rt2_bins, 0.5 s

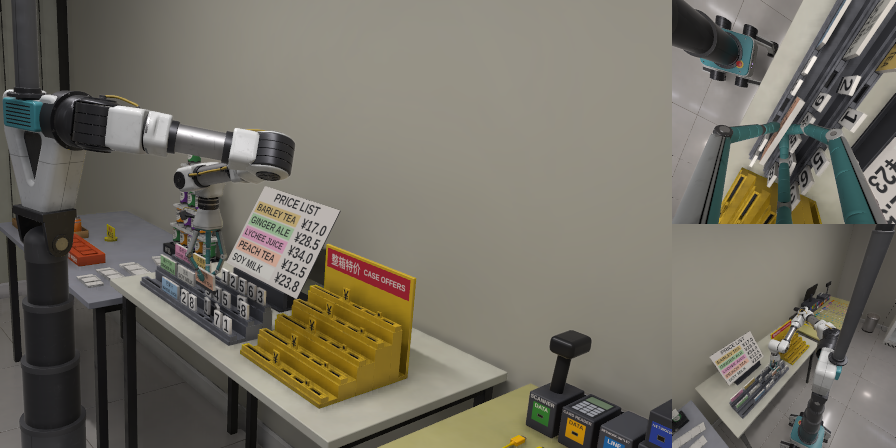R 395 -161 144, 0 1 -100, 97 -26 0, 3, tips 0 -13 199, 3 3 199, -5 3 198. Base. Camera -898 -1525 774, 79 56 -24, 59 -80 6

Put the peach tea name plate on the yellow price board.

0 104 36 129 128 129 128 255 128 128 128 128 128 128 128 128 128 128 128 128
